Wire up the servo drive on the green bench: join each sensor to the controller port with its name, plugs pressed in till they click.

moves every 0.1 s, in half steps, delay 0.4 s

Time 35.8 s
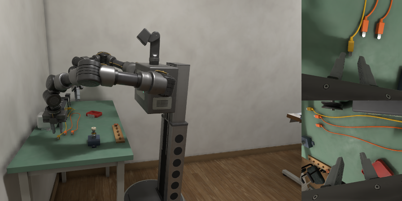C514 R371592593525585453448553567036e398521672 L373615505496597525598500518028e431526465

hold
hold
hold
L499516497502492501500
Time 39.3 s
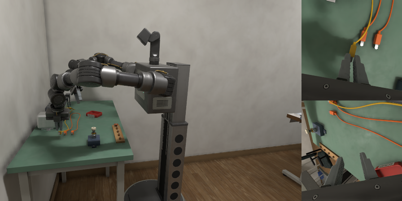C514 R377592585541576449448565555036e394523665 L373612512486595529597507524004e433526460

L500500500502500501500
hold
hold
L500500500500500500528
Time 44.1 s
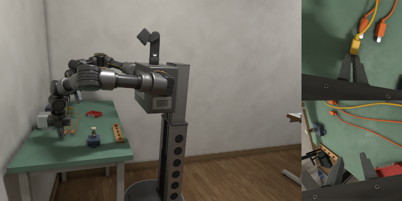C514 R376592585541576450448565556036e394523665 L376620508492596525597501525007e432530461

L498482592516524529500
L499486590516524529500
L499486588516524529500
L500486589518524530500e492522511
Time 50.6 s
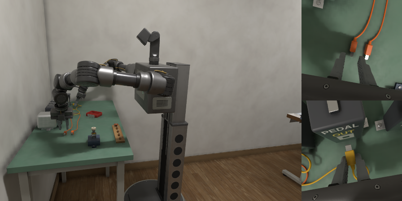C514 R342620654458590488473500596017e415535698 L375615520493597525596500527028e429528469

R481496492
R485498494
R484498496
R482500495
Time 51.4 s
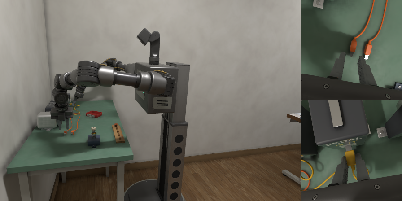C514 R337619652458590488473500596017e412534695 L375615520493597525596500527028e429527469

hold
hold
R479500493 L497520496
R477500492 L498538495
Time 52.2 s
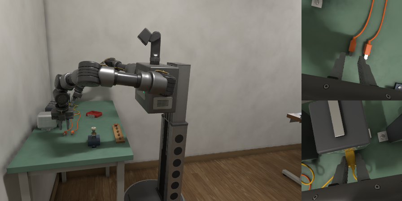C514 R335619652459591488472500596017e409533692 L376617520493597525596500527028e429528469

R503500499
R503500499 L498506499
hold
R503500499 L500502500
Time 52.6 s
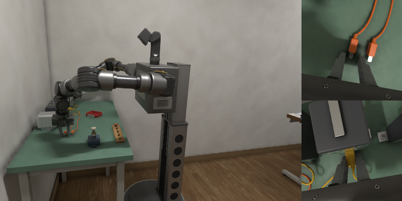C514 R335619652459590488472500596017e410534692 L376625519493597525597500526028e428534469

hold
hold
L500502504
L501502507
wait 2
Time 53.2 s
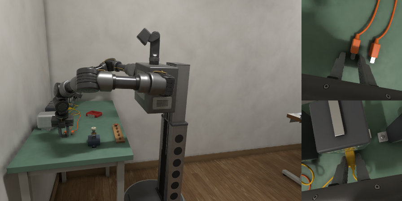C514 R335619652458590488472500596017e411534694 L375626519493597525596500526028e428535469

R503500499500500500519 L501502503500500500472
hold
hold
hold
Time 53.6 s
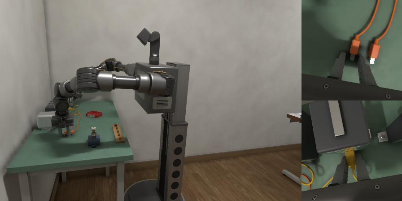C514 R335619652458590488472500596017e411534694 L375626519493597525596500526028e428535469

hold
hold
R504496500 L500498500
R520478501501498498500 L500478500
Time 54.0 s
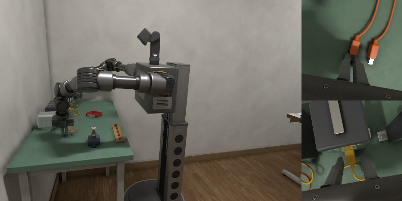C514 R335619652457590488473500596036e411534694 L376626520493597524597500526007e428535470

R539458498497496496500 L499454502502500501500
R554446472492490489500 L503432511503504506500
R558444438488484480500e500466496 L508422523507510513500e517448482
R553450410486478475500e480462474 L507434533510516519500
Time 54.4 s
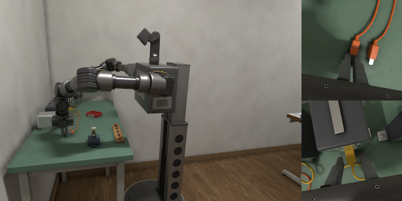C514 R336619652458590488472500596036e411534694 L376626520493597525596500526007e428535470

R548458398484476471500e469468461 L507454542513520523500
R543466394483476468500e462476452 L509470548514522525500
R540468396484476471500e461478450 L508476552515522526500
R540470395484476471500e460482447 L510480553515522526500
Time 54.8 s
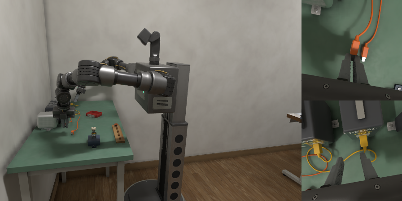C514 R346608644468592479465509593036e415530697 L376612523488595528597506522007e430527467

R540472396482476470500e460484443 L510484549515522526500
R540474396482476470500 L510486549514522528500
R540474395482474470500 L512486550514522528500
R543478394484474471500 L512488550515522526500
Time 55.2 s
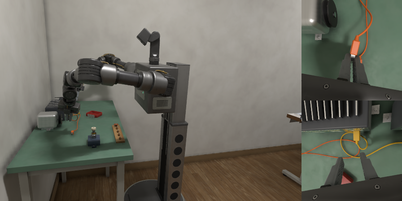C514 R355601622492593465453527584036e408524688 L378606533477589540597522508007e433524461

R545482395483476473500 L512488550514522525500
R549486392481476472500 L511490547514520525500
R548490394481476472500e465516420 L511492540511516522500
R548494398483478473500 L506496523507510513500
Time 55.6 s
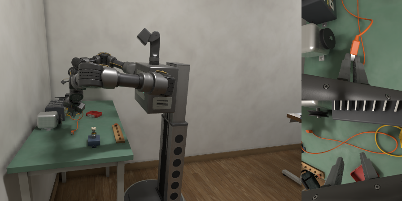C514 R364595601518587455447548570036e399522675 L380603543467579552591541496007e434528457

R546498405486480475500
R538500421488484480500 L500498500502502501500
R529498438491486484500
R515498467 L502500501
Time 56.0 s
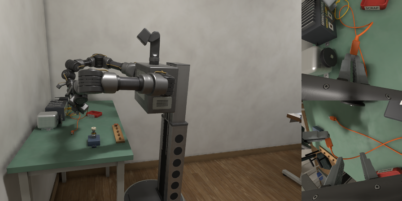C514 R373593579543575450448566554036e392524660 L382601553463568563582555489007e435534455

R506500489497498496500
hold
hold
hold
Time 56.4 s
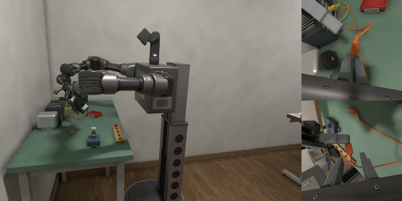C514 R381592564559564451452577543036e387529645 L382601553463567564582557488007e435535455

hold
R518516487
R534532475
R537536472
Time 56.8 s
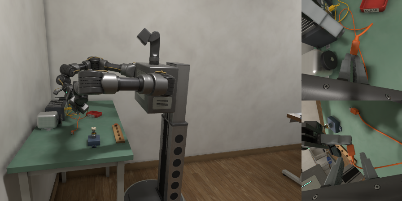C514 R381592563559563450453577542036e387530644 L383601553463567564582557488007e435535455

R526526477
R516516488
hold
R500500500
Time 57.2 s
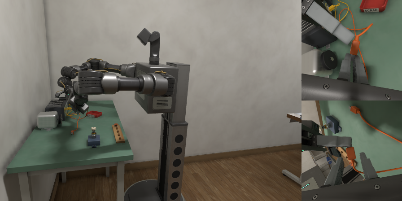C514 R385597560559564451453577543036e386533644 L383601553463567564582557488007e435535455

hold
R500500500500500500464
hold
hold
hold
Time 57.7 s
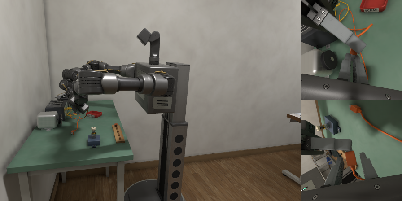C514 R388599558559564450453577543036e386537644 L383601553463567564582557488007e435535455

hold
hold
L500500500500500500521
hold
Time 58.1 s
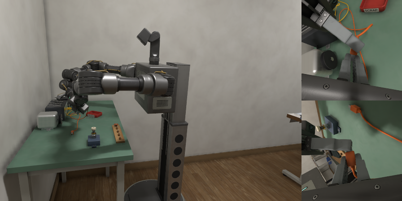C514 R388599558559564450453577543017e386537644 L382601553463567564582556488007e435535455

hold
hold
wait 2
L505492487
L510478464
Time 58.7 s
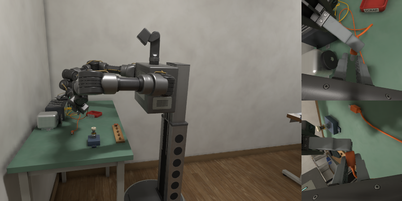C514 R388599558559563450453577543017e386537644 L382601553463567564582556488025e435535455

R500502509502504505500 L514470444497494494500
R498506524507512513500 L514474435492488485500
R495510538512518520500e512484558 L510486439487482477500
R490514549514520525500 L505496453486478472500
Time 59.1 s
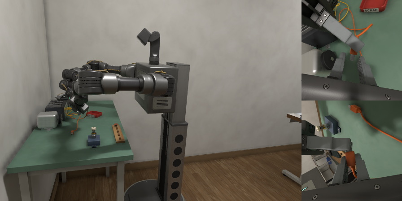C514 R388599558559563450453577543017e386537644 L383601552463567564582556488028e435535454

R485514549515522526500 L501504460486476472500
R483516545515522526500 L498510465486476472500
R482514542517522527500 L498512465484476471500
R480514542517522527500 L501514469484476471500
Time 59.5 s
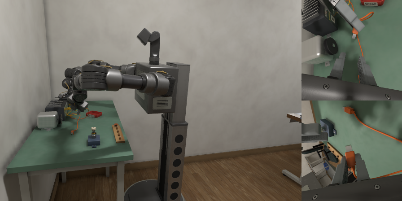C514 R387601562550570449450571550017e387536651 L385596540465573558587548492028e441527448

R477514542515522526500 L500518470486476472500
R477514542515522526500 L500526470484476471500
R477514542516522525500 L500540470486478472500
R476514541518522526500e506484510 L500556470486480475500
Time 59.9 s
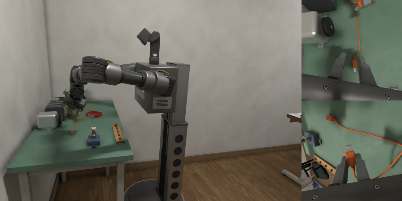C514 R384604572527583452447555565017e391533661 L385597532473585544596529504028e439521452

R474514540517522527500e504482505 L501564473489484478500
R472514540517522527500 L500562482491488486500
R470514539515522526500 L500544491497494494500
R467520537515522526500 L502520496
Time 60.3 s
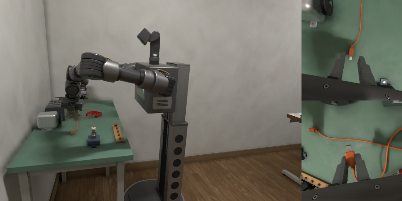C514 R379607580504591459450537578017e393530666 L385603526485594531598510519028e435519459

R462524529515522526500 L501504498500500500500
R450532521515520524500
R448534508512516520500
R453534500509512514500
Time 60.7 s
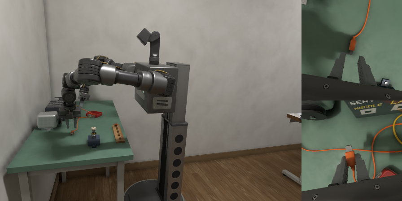C514 R373610589480594472458518589017e394528666 L385615522493597525596500527028e431525464

R469526495505506507500
R486512497
R498502499499500502500
hold
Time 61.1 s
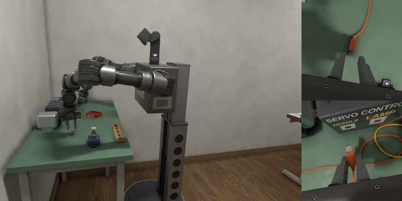C514 R364616593462591485469503595017e391530660 L385615522493597525596500527028e431526464

hold
hold
R487500495e498490490
R475500491e496494486 Le500492504
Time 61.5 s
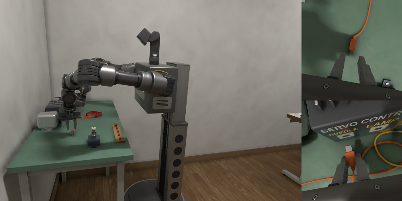C514 R359620593458590488472500596017e389533657 L385615522493597525596500527028e431526464

R473498490
R480498494
R484500496
R482500495
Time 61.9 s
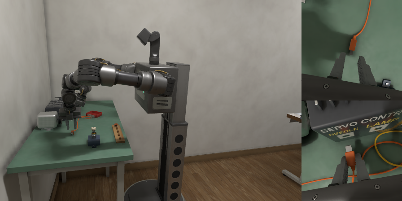C514 R359620592458590488472500596017e389532657 L385615522493597525596500527028e431526463

R483500493
R479500493
R477500492
R475500491
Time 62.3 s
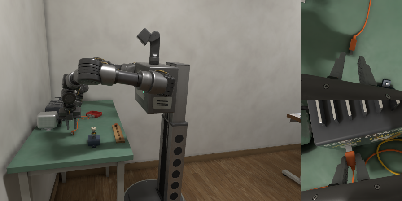C514 R354620591458590488472500596017e389532655 L385615522493597525596500527028e431524464

hold
R482500495
hold
hold
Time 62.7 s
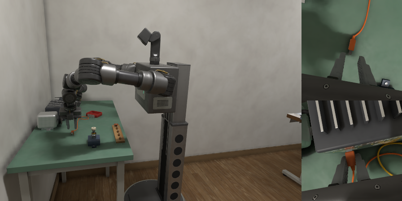C514 R352619590459590488472500596017e389533654 L386615522493597525596500527028e431525464

R479500493 L496520500
R475500491 L494536499
L494548499
R477500492 L494546499
R488500496 L495540497
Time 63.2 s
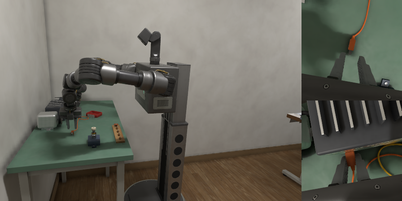C514 R352619590459591488472500596017e388533654 L386615522493597525596500527028e431525464

R500500500 L495528497
R503500499 L496514498
R503500499
L502500501
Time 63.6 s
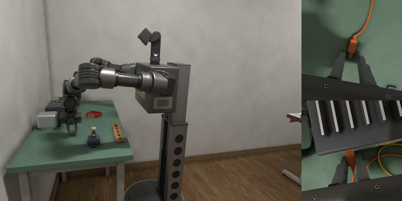C514 R352619590460591488472500596017e388533653 L386623522493597525596500527028e430530465

hold
R503500499500500500500
hold
R503500499
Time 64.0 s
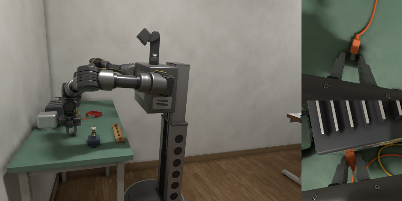C514 R352620590458590488472500596017e388533654 L385626522493597525596500527028e430532465

hold
hold
L501500503
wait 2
R504500500500500500519 L499500502500500500472
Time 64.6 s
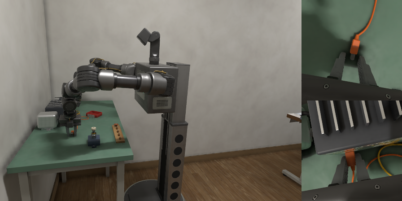C514 R352620590458590488472500596017e389533654 L385626522493597525596500527028e430532465

hold
hold
L503500499
hold
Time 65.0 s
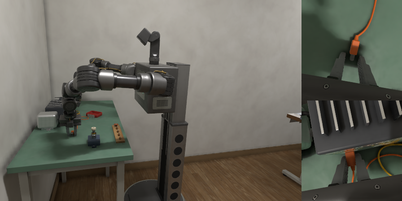C514 R352620590458590488472500596017e389533654 L385626522493597525596500527028e430532465

hold
R502496501 L500496500
R517480507 L500476500
R533460511499498497500 L500450504500502500500
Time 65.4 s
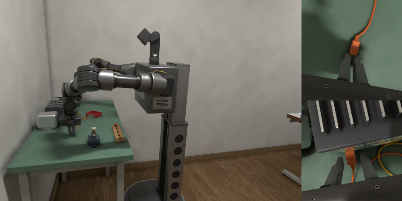C514 R352620590458590488472500596036e389533654 L385626522493597525596500527007e430532465

R539446521494492490500 L494430528502508508500
R537442529489484483500e531466569 L489426560508512515500
R527448535487480477500 L481438587511518522500
R516456534485478474500 L477458603514522525500
R508462532483478473500 L474474608514524528500
